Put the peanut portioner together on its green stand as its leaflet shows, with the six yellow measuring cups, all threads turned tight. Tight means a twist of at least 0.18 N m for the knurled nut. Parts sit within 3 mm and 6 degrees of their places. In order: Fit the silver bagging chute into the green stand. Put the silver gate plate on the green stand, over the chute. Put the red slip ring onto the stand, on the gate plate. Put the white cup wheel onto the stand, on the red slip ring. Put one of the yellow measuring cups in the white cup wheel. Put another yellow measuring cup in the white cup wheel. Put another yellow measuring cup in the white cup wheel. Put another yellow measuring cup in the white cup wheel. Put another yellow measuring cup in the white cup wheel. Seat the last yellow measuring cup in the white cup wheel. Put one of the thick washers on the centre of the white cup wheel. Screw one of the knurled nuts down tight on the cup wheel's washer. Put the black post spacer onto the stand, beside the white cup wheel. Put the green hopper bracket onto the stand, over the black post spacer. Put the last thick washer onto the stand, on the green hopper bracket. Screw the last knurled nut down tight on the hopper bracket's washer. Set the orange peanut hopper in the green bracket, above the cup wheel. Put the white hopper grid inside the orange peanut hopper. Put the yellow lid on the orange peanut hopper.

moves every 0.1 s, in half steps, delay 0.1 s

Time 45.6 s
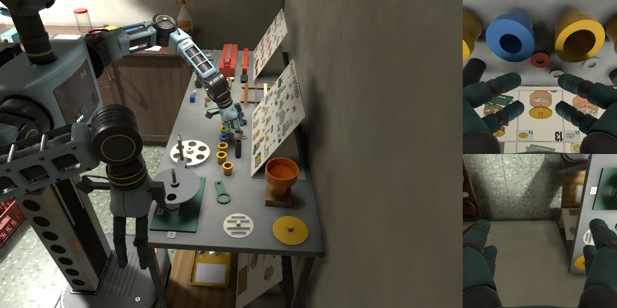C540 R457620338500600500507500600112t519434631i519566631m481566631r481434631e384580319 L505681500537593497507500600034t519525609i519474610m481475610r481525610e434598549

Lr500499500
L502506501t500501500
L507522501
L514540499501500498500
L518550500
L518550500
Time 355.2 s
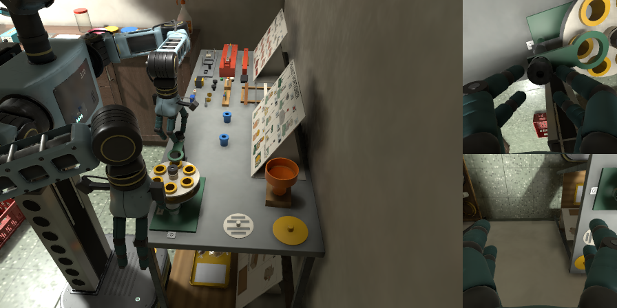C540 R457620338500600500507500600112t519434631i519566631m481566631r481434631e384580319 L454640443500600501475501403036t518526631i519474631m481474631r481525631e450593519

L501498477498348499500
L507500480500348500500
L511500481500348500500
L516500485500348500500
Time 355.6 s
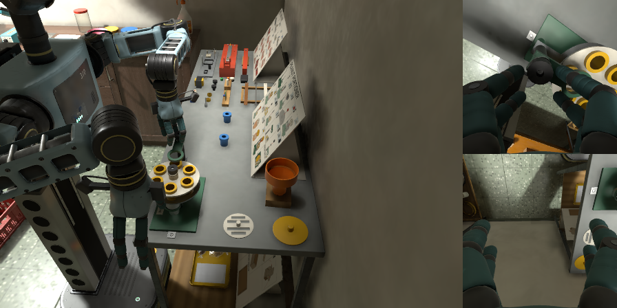C540 R457620338500600500507500600112t519434631i519566631m481566631r481434631e384580319 L454640439499600501555501416036t518526631i519474631m481474631r481525631e451591515

L518500489500348500500
L521498494500350500500
L520498499500366500500
L517498502500388500500t500494500i500506500m500505500r500495500
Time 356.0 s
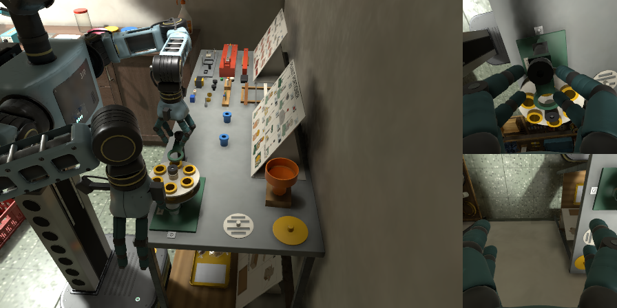C540 R457620338500600500507500600112t519434631i519566631m481566631r481434631e384580319 L457640437498600500599502483036t518526631i519474631m481474631r481525631e451590513

L509500502500426500500t500495500i500504500m500504500r500496500
Lt500495499i500508498m500507499r500493499
Lt500499500i500505500m500503500r500496500
L497498503i500502500m500504500r500496500
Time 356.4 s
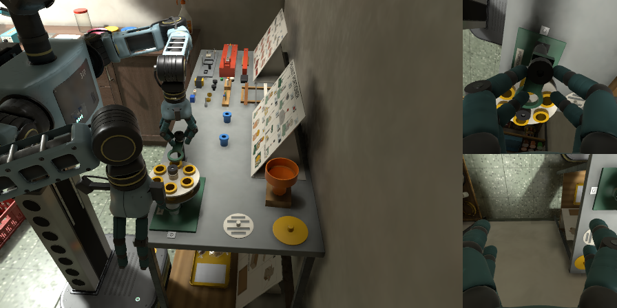C540 R457620338500600500507500600112t519434631i519566631m481566631r481434631e384580319 L459640437498600500597502523026t518521631i519479631m481479630r481520630e451589513

Li500499500m500503501r500497501
Lm500504501r500496501
Lt500499500m500504501
Lt500495498i500508498m500505498r500495498
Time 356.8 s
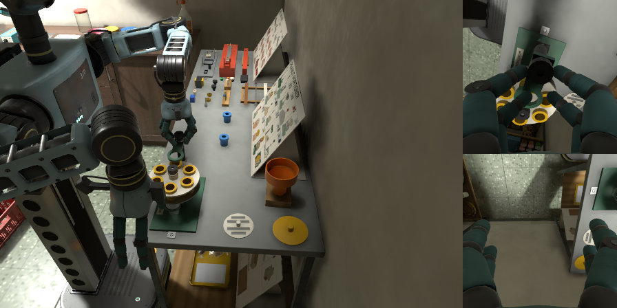C540 R457620338500600500507500600112t519434631i519566631m481566631r481434631e384580319 L459640437498600500597502524028t518522631i519478631m481483631r481516631e451589513

Lt500492497i500513496m500509496r500491496
Lt500493498i500510497m500505497r500494497
Lt500493498i500510497m500504498r500496498
Lr500498499
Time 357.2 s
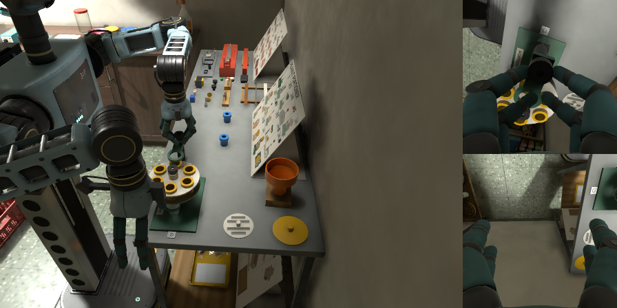C540 R457620338500600500507500600112t519434631i519566631m481566631r481434631e384580319 L459640437498600500597502524024t518521631i519480631m481491628r481509628e451589513

Li500511497
Lm500501500
Lt500492498m500501500r500499500
Li500511497m500502500r500498500
L497500503501504498500
L493500502501526498500i500512496
L487498502498556499500
L482498503498594499500
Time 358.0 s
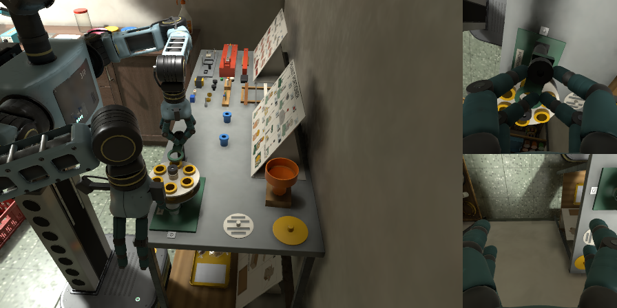C540 R457620338500600500507500600112t519434631i519566631m481566631r481434631e384580319 L459640437499600500598501517024t518520631i519480631m481492628r481507628e451589513

L478500507500624500500t500491498i500513496m500502499r500498499
L475500510500642500500t500490497i500515495m500504498r500496498
L477500514500650500500t500488497i500517494m500506497r500494497
L480500520500652500500t500487495i500519492m500507496r500493496
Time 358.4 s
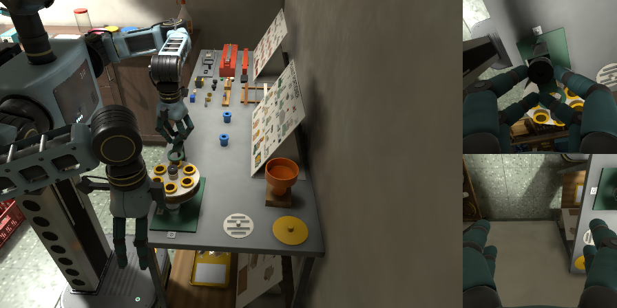C540 R457620338500600500507500600112t519434631i519566631m481566631r481434631e384580319 L456640437499600501589501454024t518520631i519481631m481493628r481506628e451590513

L482500524500654500500i500521492m500508496r500492496
L488498526500654500500e497508519
L492498528500654500500e496506523
L499500528500654500500
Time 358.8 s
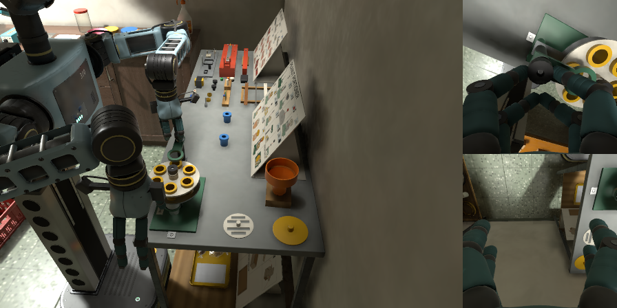C540 R457620338500600500507500600112t519434631i519566631m481566631r481434631e384580319 L453640441500600501526501403023t518520631i519481631m481494627r481506627e451592516

L503500527500654500500
L509500526500654500500
L513498522500654500500
L517498520500654500500
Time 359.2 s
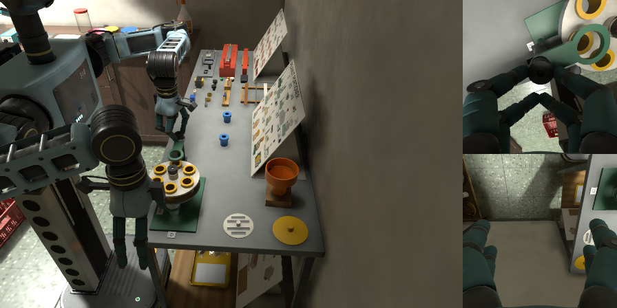C540 R457620338500600500507500600112t519434631i519566631m481566631r481434631e384580319 L454640444501600501455501411023t518520631i519481631m481494627r481506627e450594520

L521498515500654500500
L522500511500654500500
L523500504500654500500
L524500500500654500500
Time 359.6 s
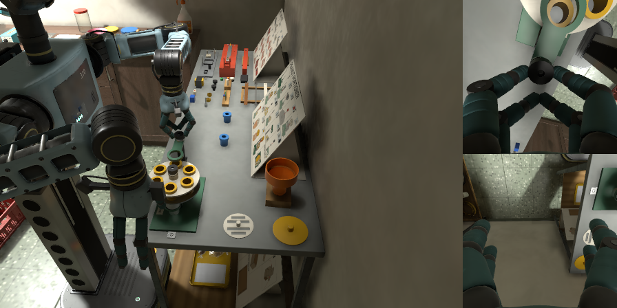C540 R457620338500600500507500600112t519434631i519566631m481566631r481434631e384580319 L458640447501600500401501484023t518520631i519481631m481494627r481506627e450596522

L522498495500656500500
L519498490500656500500
L516498485500652500500
L510500485500636500500
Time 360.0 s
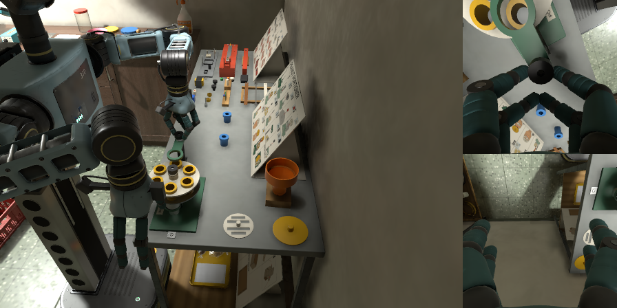C540 R457620338500600500507500600112t519434631i519566631m481566631r481434631e384580319 L461640445500600500422501563023t518520631i519481631m481494627r481506627e450598521

L506498487498612499500t500490497i500515494m500506497r500494497
L502498491498576499500t500497499i500505498m500502499r500498499
Lt500501500i500499500m500499500r500501500
Lt500503500i500497500m500497500r500503500
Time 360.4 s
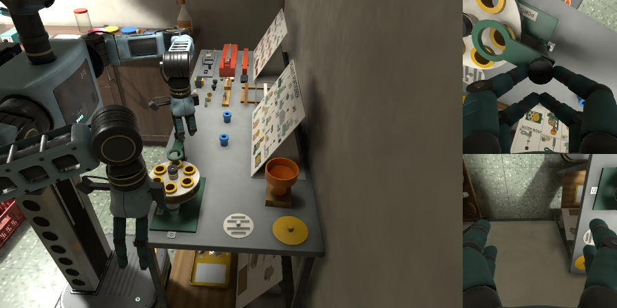C540 R457620338500600500507500600112t519434631i519566631m481566631r481434631e384580319 L463640443500600499469501595025t518521631i519480631m481493627r481506627e451598518

Lt500505500i500496500m500495500r500505500
Lt500506500i500494500m500487502r500514502
Lt500503500i500496500m500486503r500515503
Lt500499500i500498500m500488503r500512503
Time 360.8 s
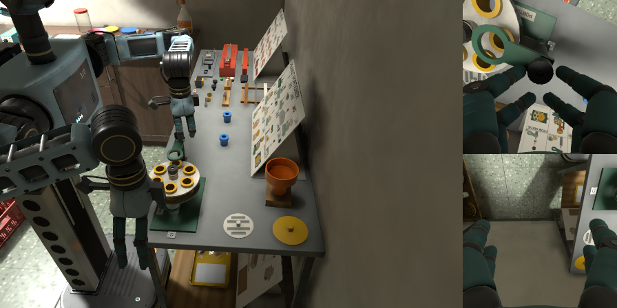C540 R457620338500600500507500600112t519434631i519566631m481566631r481434631e384580319 L463640443500600499473501596036t518527631i519475631m481485628r481515628e451598518

L497500503500496500500t500499500r500507502
L496500507500472500500m500496501r500504501e499494504
L495500512500444500500e498494509
L490498518500406500500r500502500e496492517
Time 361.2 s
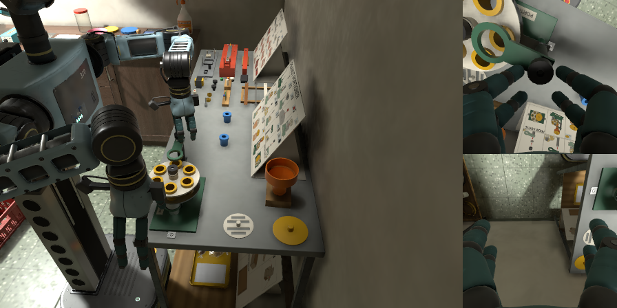C540 R457620338500600500507500600112t519434631i519566631m481566631r481434631e384580319 L463640443500600499467501594036t518526631i519474631m481476631r481524631e451598518

L484498518500378500500m500499500e495490515
L480498517500362500500e495490515
L477500514500354500500e497494510
L474500512500350500500
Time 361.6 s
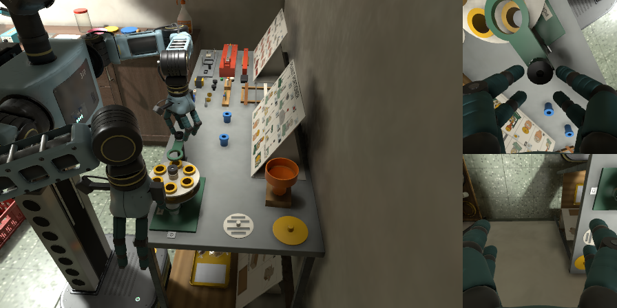C540 R457620338500600500507500600112t519434631i519566631m481566631r481434631e384580319 L461640446501600500417501556036t518526631i519474631m481475631r481525631e450597521

L474500506500348500500
L475498502500348500500
L474498496500348500500
L475498492500348500500
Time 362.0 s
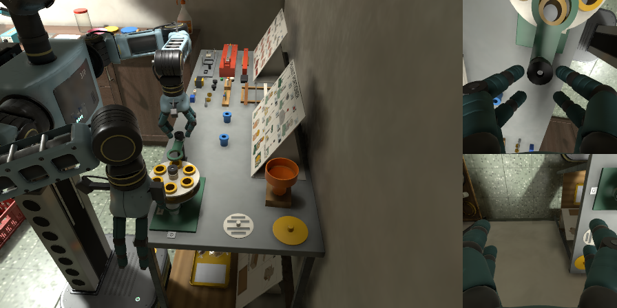C540 R457620338500600500507500600112t519434631i519566631m481566631r481434631e384580319 L457640446501600501403501478036t518526631i519474631m481475631r481526631e450596522

L478500486500348500500
L482500484500350500500
L486500483500350500500
L491500479498348499500
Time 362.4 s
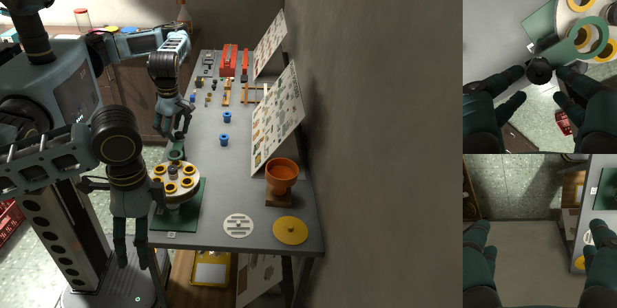C540 R457620338500600500507500600112t519434631i519566631m481566631r481434631e384580319 L454640444500600501442501419036t518526631i519474631m481475631r481526631e450595520

L495498478498348499500e504482474
L500498479500348500500
L505498478500348500500
L510500482500348500500
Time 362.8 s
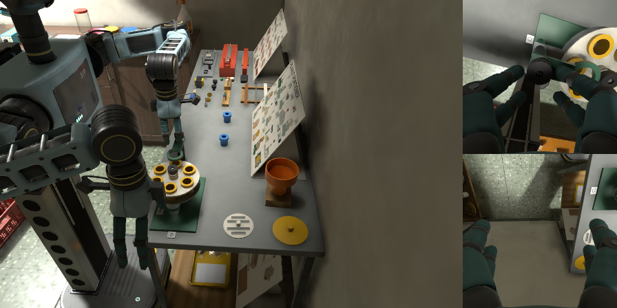C540 R457620338500600500507500600112t519434631i519566631m481566631r481434631e384579319 L454640440499600501530501405036t518526631i519474631m481475631r481526631e451592516

L516500485500348500500
L518498489500350500500
L519498493500352500500
L518500497501368498500
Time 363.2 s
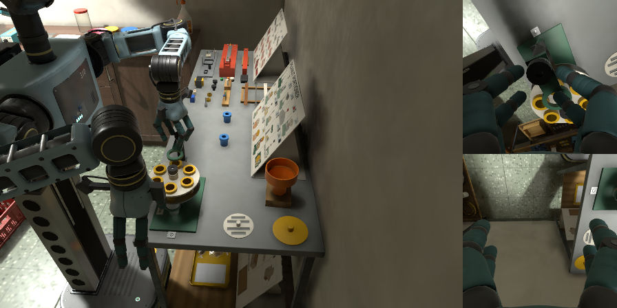C540 R457620338500600500507500600112t519434631i519566631m481566631r481434631e384579319 L456640437499600500590502457036t518526631i519474631m481475631r481526631e451591514

L516500500501388498500t500495500i500506500m500506500r500495500
L510498501498426499500t500489500i500512500m500511500r500489500
L503498503498460499500t500499500i500503500m500502500r500498500
L500498503t500496499i500508498m500507498r500492498
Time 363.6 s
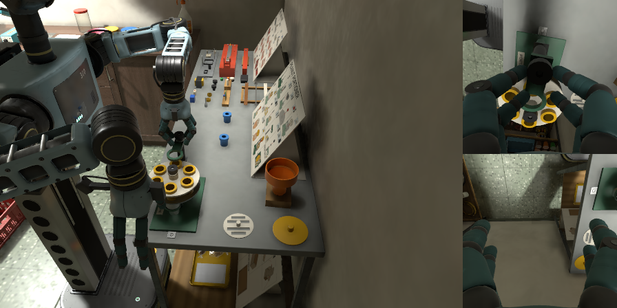C540 R457620338500600500507500600112t519434631i519566631m481566631r481434631e384579319 L459640437499600500599501513025t518520631i519479632m481481631r481520631e451589513

Lt500492497i500515494m500513495r500487495
Lt500488496i500519492m500517493r500483493
Lr500488495
Lt500487496i500520493m500509497r500492497
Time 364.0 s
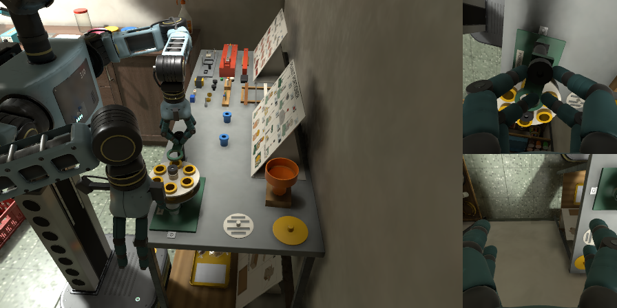C540 R457620338500600500507500600112t519434631i519566631m481566631r481434631e384579319 L459640437499600500599501516023t518520630i519481631m481493626r481507626e451589513

Li500520492m500506498
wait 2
L493498502500528500500
L489498501500558500500
L482498503500596500500
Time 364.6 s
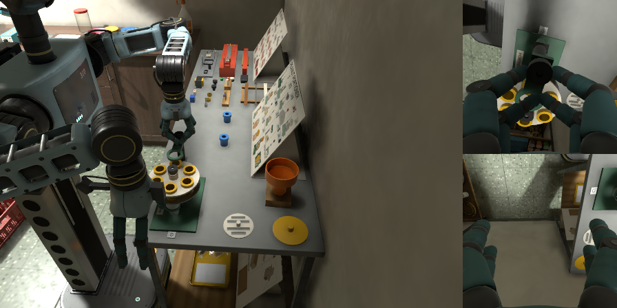C540 R457620338500600500507500600112t519434631i519566631m481566631r481434631e384579319 L459640437499600500599501514023t518519630i519481631m481494626r481507626e451589513

L479498506500622500500
L478498510500640500500
L480500514500648500500
L482500518500650500500
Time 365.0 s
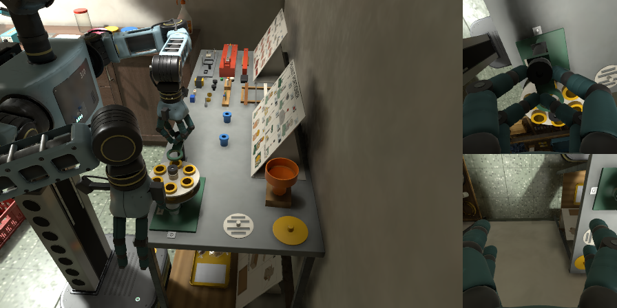C540 R457620338500600500507500600112t519434631i519566631m481566631r481434631e384579319 L456640437499600500590501457023t518519630i519480631m481494626r481507626e451591514

L485498521500652500500
L488498524500652500500
L493500526500652500500e496504520
L499500526500652500500
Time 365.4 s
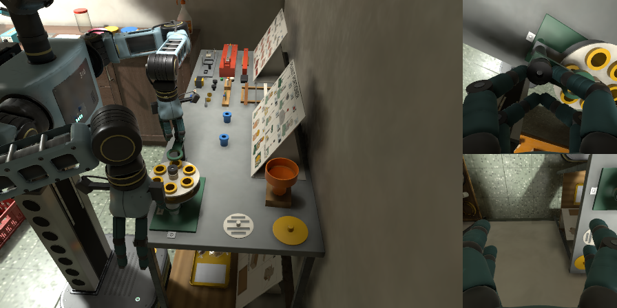C540 R457620338500600500507500600112t519434631i519566631m481566631r481434631e384579319 L454640440500600501530501405022t518519630i519480631m481494626r481507626e451593516

L503498524500652500500
L507498522500652500500
L511498520500652500500
L516500519500652500500
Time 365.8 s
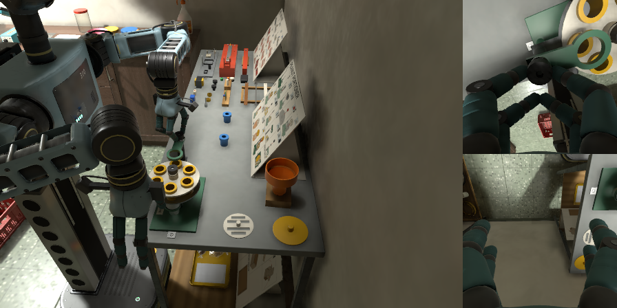C540 R457620338500600500507500600112t519434631i519566631m481566631r481434631e384580319 L454640444500600501451501413022t518519630i519480631m481494626r481507626e450594519

L518500513500652500500
L521498510500652500500
L522498505500652500500
L521498500500652500500
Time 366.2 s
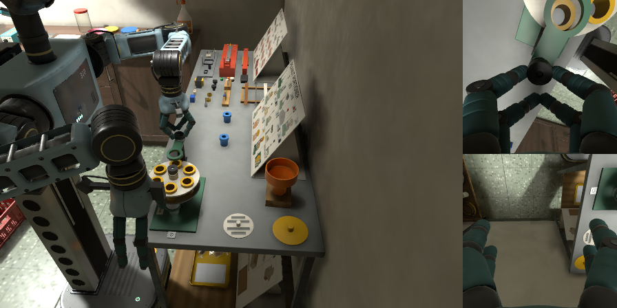C540 R457620338500600500507500600112t519434631i519566631m481566631r481434631e384580319 L457640446501600501403501477022t518519630i519480631m481494626r481507626e450596521

L521500494500652500500
L519500490498652499500
L516500487498650499500
L512498486500634500500
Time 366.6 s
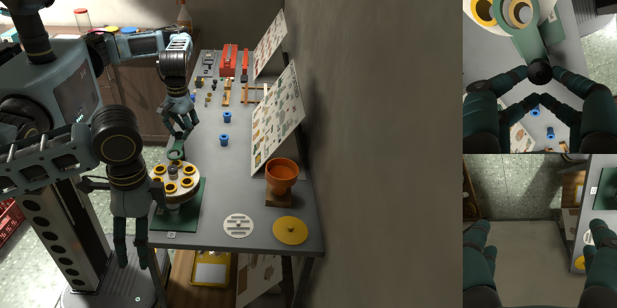C540 R457620338500600500507500600112t519434631i519566631m481566631r481434631e384580319 L461641446501600500417501556023t518519630i519481631m481494626r481507626e450598521

L506498487500612500500t500491497i500516495m500504498r500496498
L502498491500574500500t500497499i500505498m500501499r500499499
Lt500501500i500499500m500499500r500501500
Lt500503500i500497500m500497500r500503500
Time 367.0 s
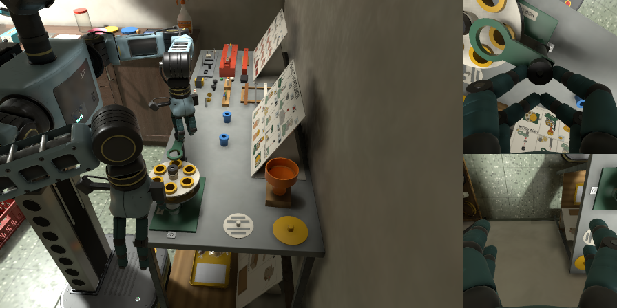C540 R457620338500600500507500600112t519434631i519566631m481566631r481434631e384580319 L463641443500600499468501595023t518520631i519480631m481494627r481507627e451598518

L499500502500506500500t500505500i500495500m500495501r500505501
L499500502t500506500i500494500m500487503r500512503
Lt500503500i500497500m500486503r500513503
Lm500488503r500512503
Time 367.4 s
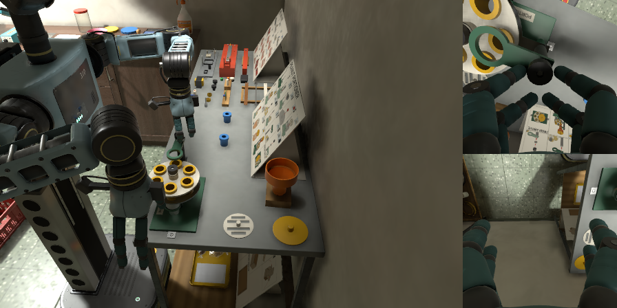C540 R457620338500600500507500600112t519434631i519566631m481566631r481434631e384580319 L463640443500600499475501597034t518525631i519475631m481488628r481512628e451598518

L497498503498496499500m500492502
L496498507498472499500r500505501
L494498510500442500500
L490500515500406500500e497492513
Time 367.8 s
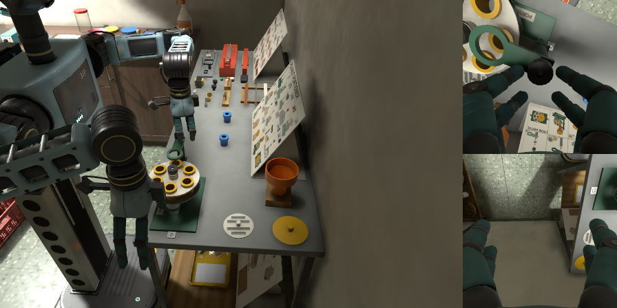C540 R457620338500600500507500600112t519434631i519566631m481566631r481434631e384580319 L463640443500600499471501596036t518526631i519474631m481476631r481524630e451598518

L487500518500380500500m500499500e495488515
L482500518500362500500
L478498516500354500500
L475498510500350500500
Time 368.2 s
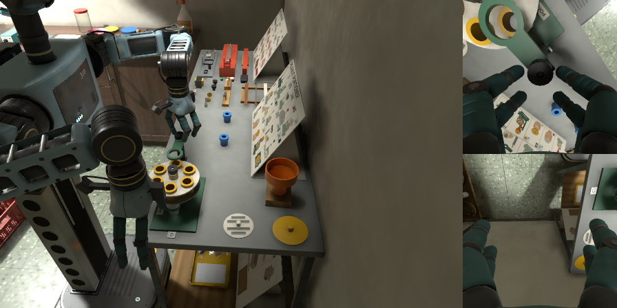C540 R457620338500600500507500600112t519434631i519566631m481566631r481434631e384580319 L461641445501600500424501565036t518526631i519474631m481475631r481525631e450597521

L476498506500350500500
L475500502500348500500
L476498498500348500500
L475498492500348500500
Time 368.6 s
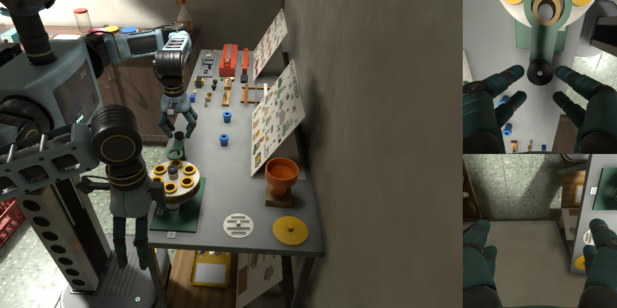C540 R457620338500600500507500600112t519434631i519566631m481566631r481434631e384580319 L458640446501600500401501489036t518526631i519474631m481475631r481525631e450596522

L478498489500350500500
L482500484500350500500
L486500483500348500500
L490500481500348500500
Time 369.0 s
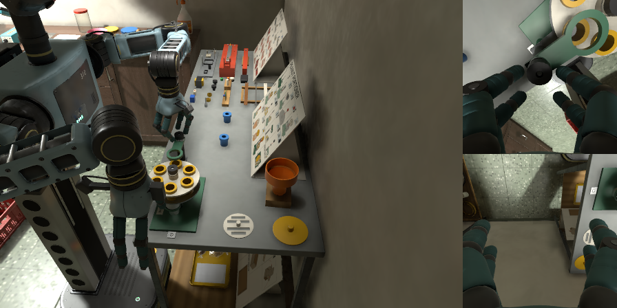C540 R457620338500600500507500600112t519434631i519566631m481566631r481434631e384580319 L454640444500600501440501420036t518526631i519474631m481475631r481525631e450595520

L494500479500348500500
L500498479500350500500
L505498478498350499500
L508500481501350498500
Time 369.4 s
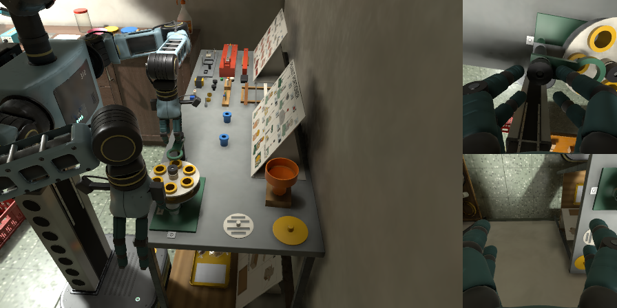C540 R457620338500600500507500600112t519434631i519566631m481566631r481434631e384580319 L454641441499600501508501400036t518526631i519474631m481475631r481525631e451593516

L513500485501348498500
L516500487500348500500e500482487
L518498492498352499500
L517498496498368499500
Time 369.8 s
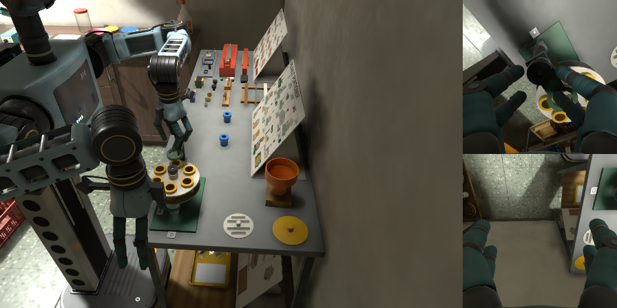C540 R457620338500600500507500600112t519434631i519566631m481566631r481434631e384580319 L456641438499600501584501446036t518526631i519474631m481475631r481525631e451591514

L516498500500390500500t500495500i500506500m500505500r500495500
L510498501500426500500t500489500i500512500m500511500r500489500
Lt500496500i500503500m500503500r500497500
Lt500497499i500507498m500506498r500494498
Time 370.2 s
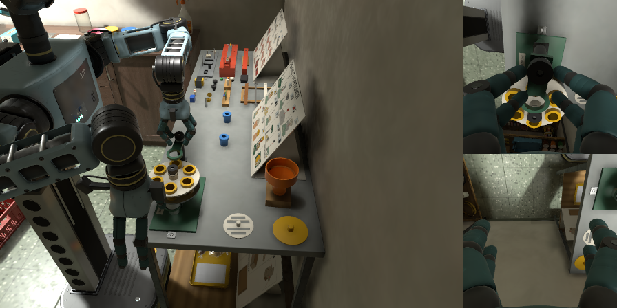C540 R457620338500600500507500600112t519434631i519566631m481566631r481434631e384580319 L458640437499600500600501507027t518521631i519479631m481479631r481521631e451589513

Lt500492497i500514495m500511496r500489496
L497500503t500488495i500519492m500517493r500484493
Lt500489496r500487495
Lt500487496i500520493m500509497r500491497
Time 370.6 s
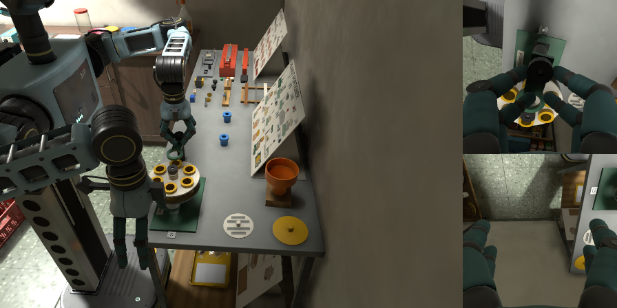C540 R457620338500600500507500600112t519434631i519566631m481566631r481434631e384580319 L459641437499600500599501514023t518520630i519481631m481490628r481510627e451589513

hold
hold
L495498503500524500500t500485495i500523490m500508496r500492496
L489498504500554500500t500483494i500525489m500511494r500490495
L483500504500590500500i500526488
